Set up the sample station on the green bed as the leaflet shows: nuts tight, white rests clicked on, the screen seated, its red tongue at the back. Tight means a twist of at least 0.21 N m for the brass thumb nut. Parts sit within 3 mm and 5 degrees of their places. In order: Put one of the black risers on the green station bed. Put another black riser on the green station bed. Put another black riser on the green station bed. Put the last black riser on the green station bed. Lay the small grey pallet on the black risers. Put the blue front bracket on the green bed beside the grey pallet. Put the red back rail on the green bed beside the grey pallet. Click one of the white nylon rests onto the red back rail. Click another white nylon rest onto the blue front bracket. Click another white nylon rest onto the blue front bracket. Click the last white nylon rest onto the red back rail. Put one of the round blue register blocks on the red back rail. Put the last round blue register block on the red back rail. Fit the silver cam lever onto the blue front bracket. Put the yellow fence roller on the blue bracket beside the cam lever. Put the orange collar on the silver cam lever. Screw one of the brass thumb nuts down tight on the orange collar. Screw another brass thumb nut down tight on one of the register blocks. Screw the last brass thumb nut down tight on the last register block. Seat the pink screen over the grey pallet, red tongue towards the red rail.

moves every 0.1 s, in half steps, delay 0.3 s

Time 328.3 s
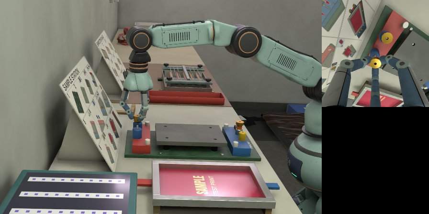C518 R486612578501600501600499500021t500481647i517509647m484509646e570551598

hold
hold
R500502500
R500506498
R502510498
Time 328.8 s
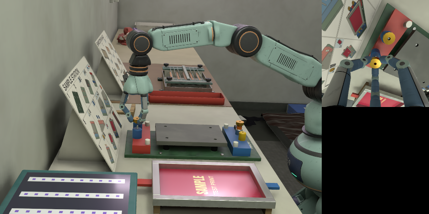C518 R486614577500600500600500500021t500481647i517509646m484509646e570550598

R502512498
R500510500
R500512500
R500512500
Rt500511495i490491494
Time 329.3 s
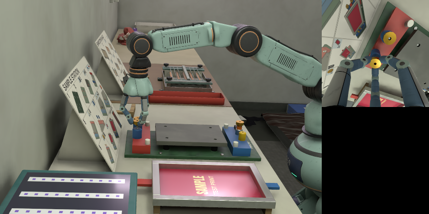C518 R486615577500600500600500500021t500481647i517509646m484509646e570550598

Ri489490494m510493495
Rt500510495m509493495
hold
R500502500500502500500
R500502500500536500500
R498502500500582500500
R498502500500606500500t500511495m510493495
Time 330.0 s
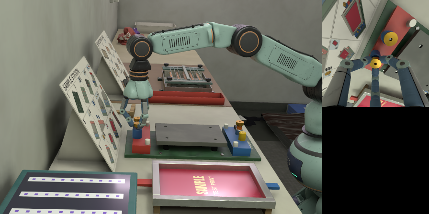C518 R486618577500600500600500500021t500481646i517510647m484509646e570550598

R500502500502610500500t500512494i486490492m511492494
R500502500502612500500t500513494i485490491m513491493
R500502500500614500500t500514494i484489491m513490493
R500502500500612500500
R500502500500610500500
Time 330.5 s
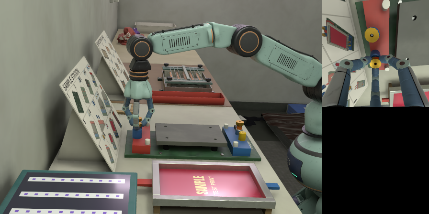C518 R486618577500600500576500435021t500481646i517509647m484509646e570550598

R500502500500612500500
R502502500500612500500
R502502500500612498500
R502502500500610498500
R502502498502612500500
